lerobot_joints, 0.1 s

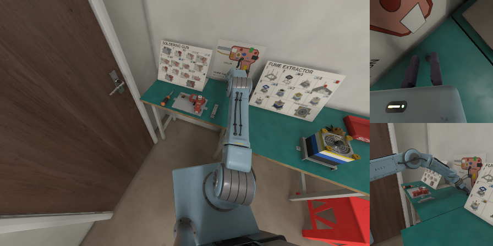R joints 21 72 -4 48 -58 38 -114, 773 -382 46, 34 -62 -70, -88 -48 0, 25. Torso joints 511. Head -9 55. Camera 11 174 688, 57 -9 -82, -15 -99 0
{"j1.pos": 20.6, "j2.pos": 72.3, "j3.pos": -4.1, "j4.pos": 47.8, "j5.pos": -57.6, "j6.pos": 37.7, "j7.pos": -113.9, "grip.pos": 35, "t1.pos": 511.4, "pan.pos": -8.5, "tilt.pos": 55.0}

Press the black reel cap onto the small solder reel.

{"j1.pos": 20.5, "j2.pos": 73.8, "j3.pos": -4.5, "j4.pos": 46.9, "j5.pos": -57.6, "j6.pos": 37.2, "j7.pos": -113.1, "grip.pos": 35, "t1.pos": 511.4, "pan.pos": -8.6, "tilt.pos": 55.0}
